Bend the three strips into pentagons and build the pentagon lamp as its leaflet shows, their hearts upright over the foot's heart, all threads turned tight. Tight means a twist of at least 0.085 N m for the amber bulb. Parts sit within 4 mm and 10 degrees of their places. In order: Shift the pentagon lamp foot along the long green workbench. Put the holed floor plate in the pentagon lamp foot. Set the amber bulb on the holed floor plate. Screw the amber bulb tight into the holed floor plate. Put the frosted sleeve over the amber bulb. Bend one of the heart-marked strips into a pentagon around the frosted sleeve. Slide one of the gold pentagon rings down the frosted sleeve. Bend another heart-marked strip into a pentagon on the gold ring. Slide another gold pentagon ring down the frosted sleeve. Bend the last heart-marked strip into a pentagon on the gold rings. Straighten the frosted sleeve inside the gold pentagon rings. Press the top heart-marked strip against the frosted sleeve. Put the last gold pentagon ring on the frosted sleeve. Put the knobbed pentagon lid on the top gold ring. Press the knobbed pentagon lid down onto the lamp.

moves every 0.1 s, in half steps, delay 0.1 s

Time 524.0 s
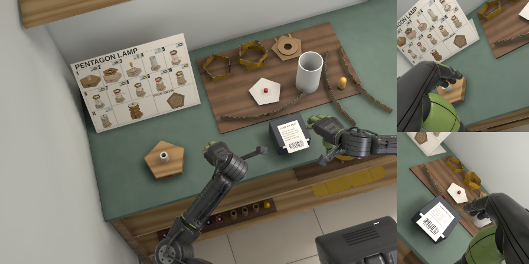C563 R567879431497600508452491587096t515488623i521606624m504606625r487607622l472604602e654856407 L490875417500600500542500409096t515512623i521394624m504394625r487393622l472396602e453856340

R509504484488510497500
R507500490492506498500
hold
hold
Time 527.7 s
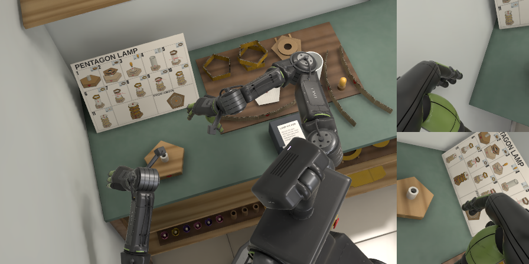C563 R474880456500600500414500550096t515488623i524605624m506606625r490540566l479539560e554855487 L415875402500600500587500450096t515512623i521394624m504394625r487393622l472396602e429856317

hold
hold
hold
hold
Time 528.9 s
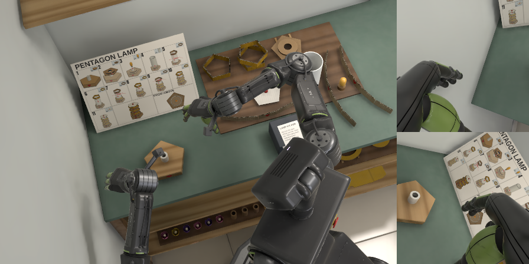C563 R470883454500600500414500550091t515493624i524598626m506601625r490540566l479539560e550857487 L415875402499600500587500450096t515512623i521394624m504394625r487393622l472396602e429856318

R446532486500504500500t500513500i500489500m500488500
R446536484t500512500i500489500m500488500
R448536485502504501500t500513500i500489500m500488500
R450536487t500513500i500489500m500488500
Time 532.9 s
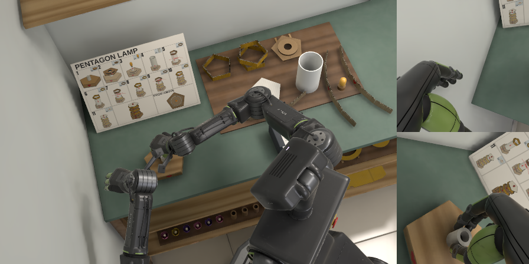C563 R434922446500600500419499558018t516529624i524561626m505563625r490540560l479539554e522876470 L414875401500600500587500450096t515512623i521394624m504394625r487393622l472396602e429856317

R502496501
R502480501500496500500r500501498l500501498
R502458499500490500500
R501440498500470500500
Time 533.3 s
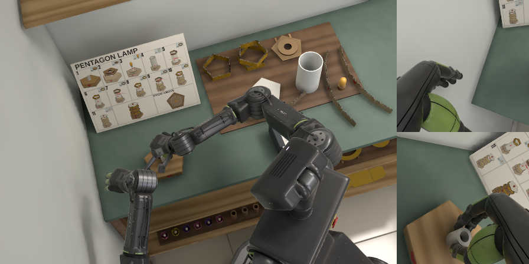C563 R434921446500600500417500556018t516529624i524561626m505563626r490540558l479540552e523875471 L414875402500600500587500450096t515512623i521394624m504394625r487393622l472396602e429856317

R502432499500450500500r499501499l500501499e519460528
R503436497499440502500e524460530
R506438495499438502500e522464525
R509442492500438500500t502524491r500502499l500501500e519470520
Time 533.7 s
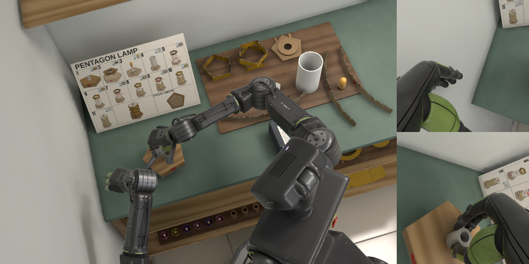C563 R435909446500600501403500522018t515529624i524561626m505563626r490541556l478541551e527867477 L415875402499600500587500450096t515512623i521394624m504394625r487393622l472396602e429856317

R514448489500438500500e516470517
R522470482500438500500
R530496476500438500500
R530520477498436499500
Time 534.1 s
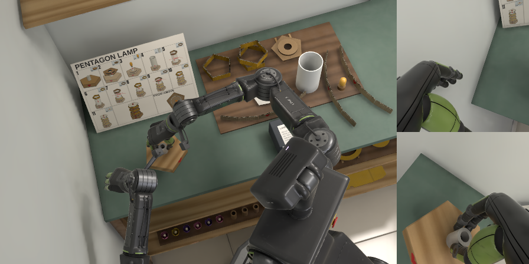C563 R439902442500600501405500470018t515529624i524561626m505563626r490543556l478542551e532863480 L415875402500600500587500450096t515512623i521394624m504394625r487393622l472396602e429856317

R524532482498438499500
R519540487500438500500
R517542486500438500500
R514542489500438500500
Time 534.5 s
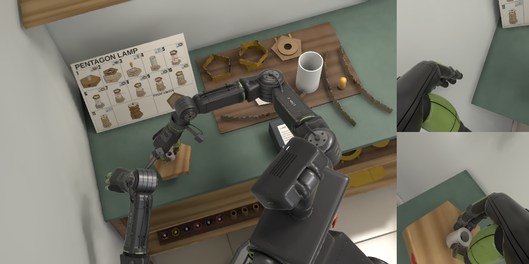C563 R443910440500600500424500434018t515529624i524561626m505563626r490543556l478542551e531868478 L415875402500600500587500450096t515512623i521394624m504394625r487393622l472396602e429856317

R511540491500442500500
R508534494500460500500
R503526497502484501500
R502520499502496501500
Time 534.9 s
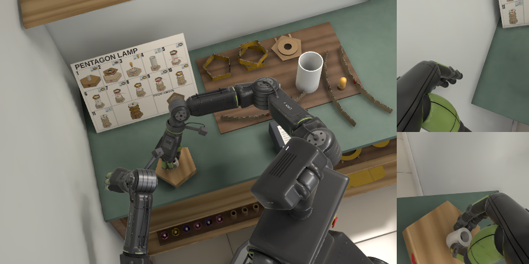C563 R445919438500600499451499413018t515529624i524561626m505563626r490543556l478542551e528873475 L414875402500600500587500450096t515512623i521394624m504394625r487393622l472396602e429856317

R502514499
R502506499
hold
hold
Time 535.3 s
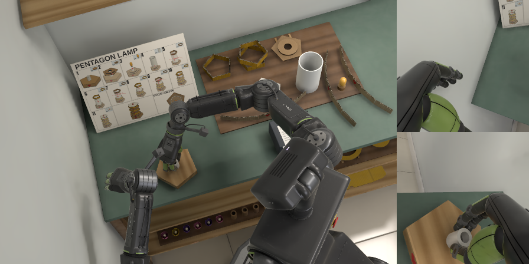C563 R445922438499600500452499412018t515529624i524560625m505562625r490543556l478542551e528873474 L415875402499600500587501450096t515512623i521394624m504394625r487393622l472396602e429856317

hold
R501494498500500500500
hold
hold
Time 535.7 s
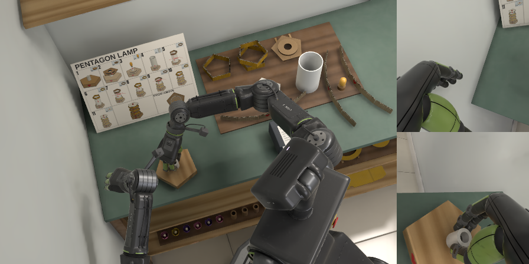C563 R445922438499600499452499412018t516528624i524560625m505562625r490543556l478542551e528873474 L415875402500600500587500450096t515512623i521394624m504394625r487393622l472396602e429856317

hold
R502492499
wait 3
Rt501523492i498489496
R501498498t500512497i499495498m500494498
Rt500499500i500501500m500501500
Rt500498500i500503500m500503500
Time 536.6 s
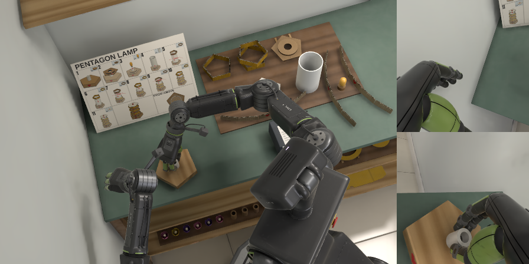C563 R445921438499600499452499412019t515527624i524561625m505563626r490543556l478542551e528873475 L415875402499600500587500450096t515512623i521394624m504394625r487393622l472396602e429856317

Rt500497500i500503500m500504500
hold
Rm500501500
R502484499501500498500t500488500i500515500m500512500r500499502l500500502
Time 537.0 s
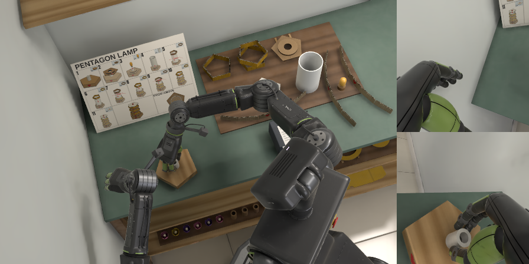C563 R444921438499600499452499412025t515525624i524564625m505567626r490543556l478542551e528873474 L415875402500600500587500450096t515512623i521394624m504394625r487393622l472396602e429856317

R504460499t500477500i500524500m500523500r500498506l501498505
R518444516500510500500t500471500i500532500m500528501r500499504l500498503
R540440541500524500500m501524499r500499503l501498505
R557450563500534500500t500488499r500498504l500499504
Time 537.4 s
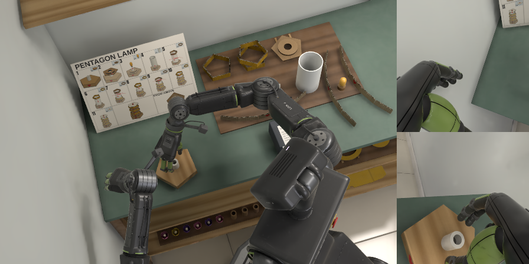C563 R447913441499600500447499415076t515500625i524592626m505591627r490541560l478540555e533869479 L414875401500600500587500450096t515512623i521394624m504394625r487393622l472396602e429856317

R570464575500536500500i500505500l501499504
R574476580500536500500i500503500e599474533
R576484581501538498500r500500502
R574488580501538498500
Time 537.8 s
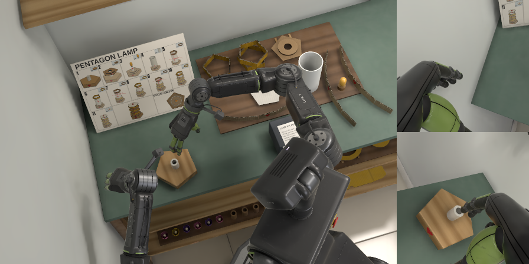C563 R462906457499600500426500432093t515493624i524601626m506601625r490539564l479539559e555864486 L415875402500600500587500450096t515512623i521394624m504394625r487393622l472396602e429856317

R574490580500536500500r500501501
R574492580498536499500r500501501
R576496581498536499500
R574498580501536498500
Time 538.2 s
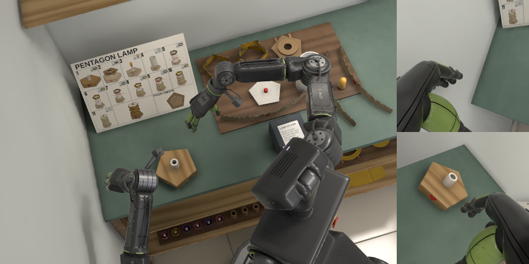C563 R478905475500600500410500456093t515493624i524601626m506601625r490540566l479539559e576858486 L415875402500600500587500450096t515512623i521394624m504394625r487393622l472396602e429856317

R576498581501536498500
R574498580500536500500
R572500580502536501500
R574502580502538499500
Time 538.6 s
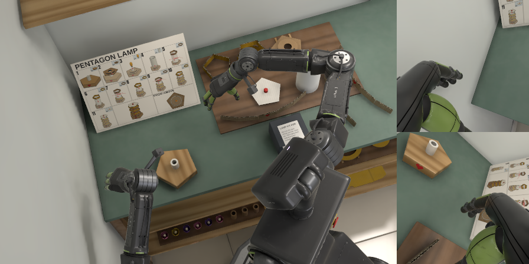C563 R496905496500600500401500486093t515493624i524601626m506601625r490540566l479539559e592850483 L415875402499600500587500450096t515512623i521394624m504394625r487393622l472396602e429856317

R575504578501536498500
R574504580500536500500
R574506580500536500500
R576508581500538500500
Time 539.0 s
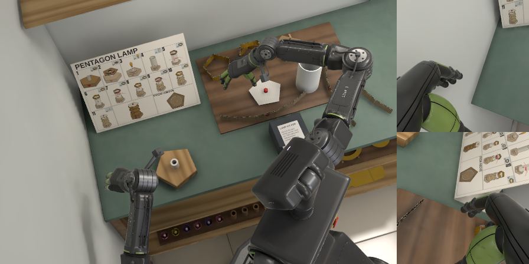C563 R510906512500600499401500510093t515493624i524601626m506601625r490540566l479539559e601843479 L415875402499600500587500450096t515512623i521394624m504394625r487393622l472396602e429856317

R575508578500536500500
R575510578501536498500
R573512578502536499500
R573514578502538501500
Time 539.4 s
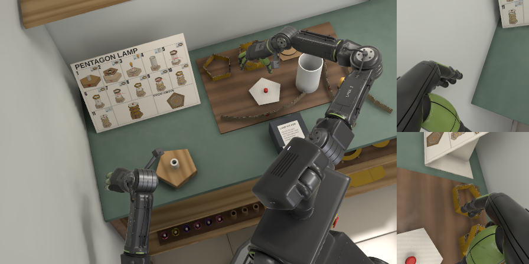C563 R528910532500600499409501541093t515493624i524601626m506601625r490540566l479539559e605839476 L415875402499600500587500450096t515512623i521394624m504394625r487393622l472396602e429856317

R573514578500536500500
R575518578501536498500
R573522578501538498500
R570528575502536501500
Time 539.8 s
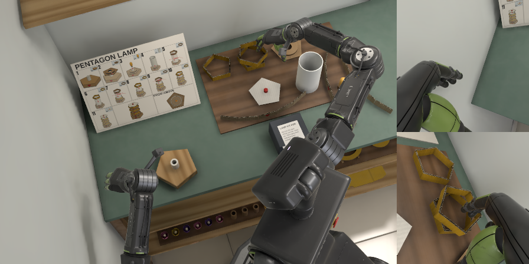C563 R543914548500600498421501562093t515493624i524601626m506601625r490540566l479539559e603841477 L415875402499600500587500450096t515512623i521394624m504394625r487393622l472396602e429856317

R566532572502536501500
R554538556501532498500
R539544539501526498500
R521532521502516501500
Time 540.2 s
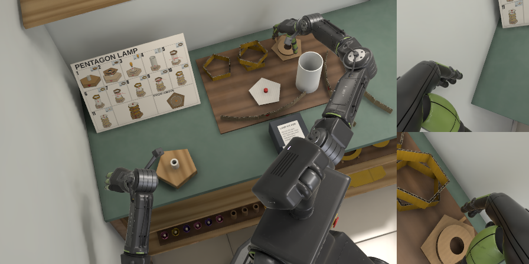C563 R555922563500600498439502579093t515493624i524601626m506601625r490540566l479539559e598847480 L415875402499600500587500450096t515512623i521394624m504394625r487393622l472396602e429856317

R507512506
R502500499
hold
hold
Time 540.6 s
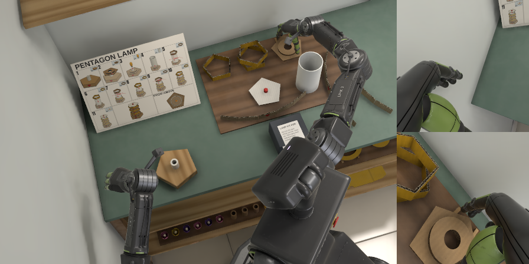C563 R557925565499600499443501582093t515493624i524601626m506601625r490540566l479539559e597848481 L415875402499600500587500450096t515512623i521394624m504394625r487393622l472396602e429856317

R497498497501500498500
R495502494502500499500
R494504492
R497506495
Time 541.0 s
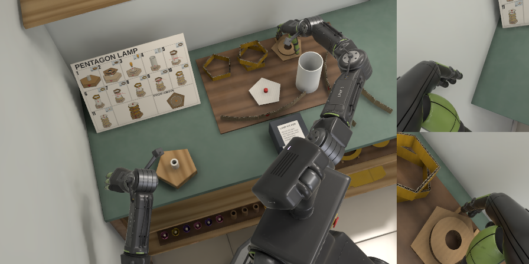C563 R556926564500600500443500582093t515493624i524601626m506601625r490540566l479539559e598848480 L415875402499600500587500450096t515512623i521394624m504394625r487393622l472396602e429856317

R499508498
R501508498
R501508496
R501508496
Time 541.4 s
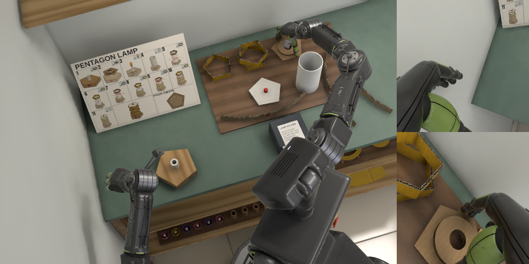C563 R556929564500600500443500582093t515493624i524601626m506601625r490540566l479539559e597850481 L415875402499600500587500450096t515512623i521394624m504394625r487393622l472396602e429856317

R499506498
R501496496
Rm500500501
R501496498
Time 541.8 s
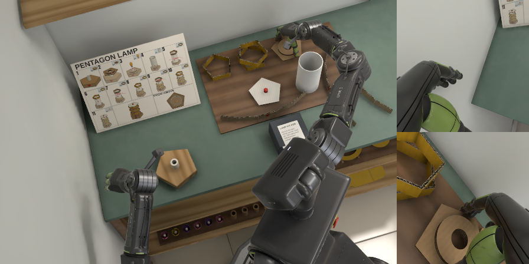C563 R556929564500600500443500582093t515493624i524601626m506601625r490540566l479539559e597850481 L415875402499600500587500450096t515512623i521394624m504394625r487393622l472396602e429856317

hold
hold
hold
Rt500508501i500495500m500495500
Rt500514501i500489500m500488500
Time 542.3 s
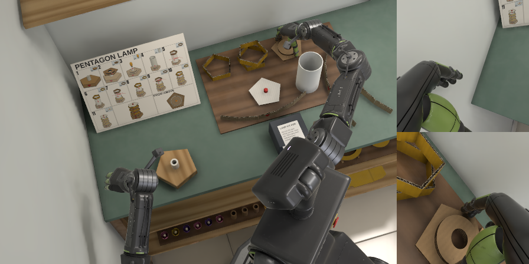C563 R556929564500600500443500582091t515494624i524599626m506600625r490540566l479539559e597850481 L415875402499600500587500450096t515512623i521394624m504394625r487393622l472396602e429856317

Rt500512500i500490499
Rt500499500i500501500m500501500
R501498498t500501500m500503500r500500499l500500499
Rt500505501i499502501m500501500r500500497l501500497
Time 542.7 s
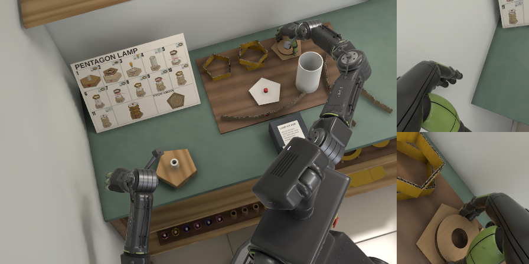C563 R556929564500600500443500582078t515500625i524594626m506593625r490540566l479539559e597850481 L415875402499600500587500450096t515512623i521394624m504394625r487393622l472396602e429856317

Rt500511500i499494500m500494500
Rm500494500r500500497
Rr500500497l501500497
Rt500508500i500497500m500495500
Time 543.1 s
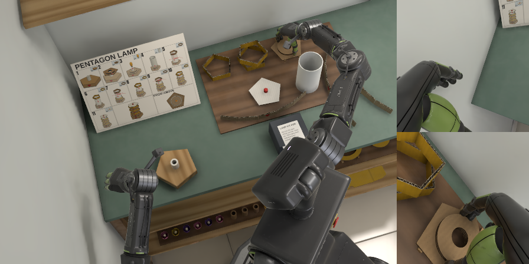C563 R556929564500600500443500582074t515504625i523592626m506593625r490540562l479539556e597850481 L415875402499600500587500450096t515512623i521394624m504394625r487393622l472396602e429856317

Rt500509500m500495500r500500497
Ri500496500r500500497l500500498
hold
R499498496
Rr499501498l500501499
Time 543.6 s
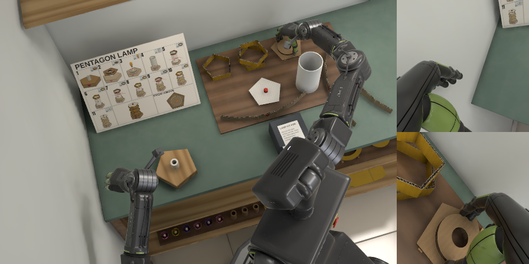C563 R556929564500600500443500582074t515504624i523592625m506593625r491540559l479539553e597850481 L415875402499600500587500450096t515512623i521394624m504394625r487393622l472396602e429856317

hold
hold
R507474506r500501499l500501499
R508448515500498500500
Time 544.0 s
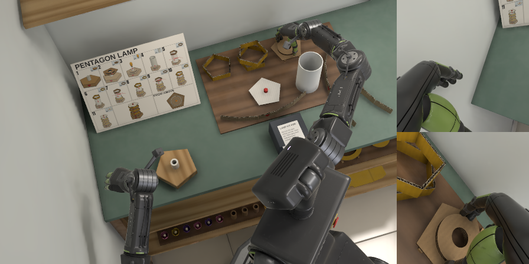C563 R557926565500600500443500582073t515504624i523592625m506593625r490541557l478540552e597849481 L415875402500600500587500450096t515512623i521394624m504394625r487393622l472396602e429856317

R490426505500496500500
R463420483500494500500m500495500r500502499l500501499
R444428456500492500500
R431446436500492500500
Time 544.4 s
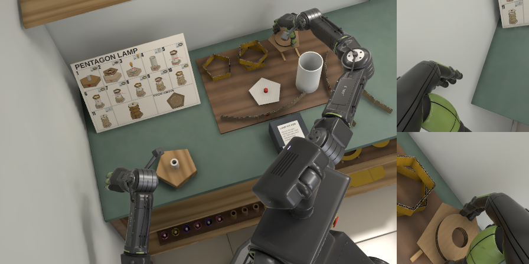C563 R548911560500600500439500579073t515504624i523592625m506593625r490543556l478542551e600844479 L415875402499600500587500450096t515512623i521394624m504394625r487393622l472396602e429856317

R426458426500492500500
R425464422500492500500
R426468420500494500500
R426472420499494502500
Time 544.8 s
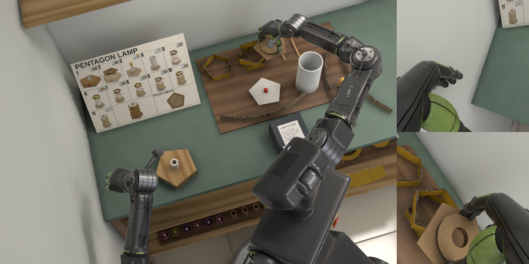C563 R532904543501600501435500576073t515504624i523592625m506593625r490543556l478542550e604839477 L415875402500600500587500450096t515512623i521394624m504394625r487393622l472396602e429856317

R426476420499492502500
R424478417500492500500
R424482417498492499500
R425484415498492501500
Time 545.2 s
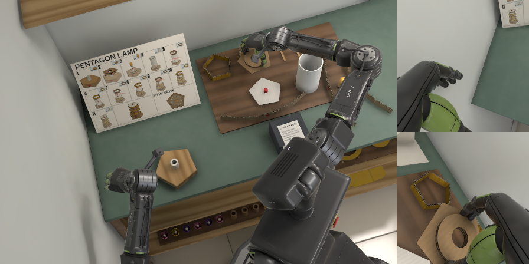C563 R515900526501600500430500572073t515504624i523592625m506593625r490543556l478542550e603840478 L415875402499600500587500450096t515512623i521394624m504394625r487393622l472396602e429856317

R427484416499492502500
R427486416500492500500
R427488416500494500500
R426490413500494500500
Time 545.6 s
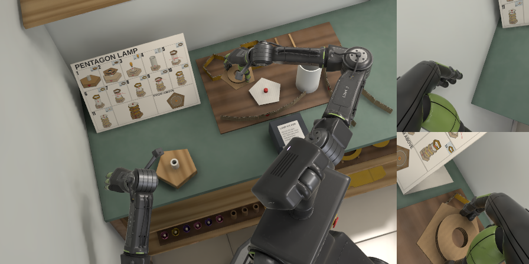C563 R501898510500600500427500569073t515504624i523592625m506593625r490543556l478542550e595848482 L415875402499600500587500450096t515512623i521394624m504394625r487393622l472396602e429856317

R427492416500492500500e437542521
R427496414500492500500
R427498414500492500500
R430500413498492499500
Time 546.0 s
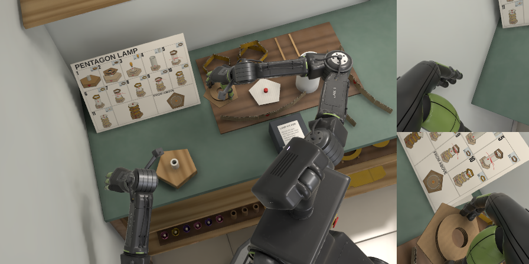C563 R485897492501600501423500564073t515504624i523592625m506593625r490543556l478542550e580857486 L415875402499600500587500450096t515512623i521394624m504394625r487393622l472396602e429856318

R430502413498492499500
R429504414500494500500
R430508413500492500500e404530494
R430510411499492502500
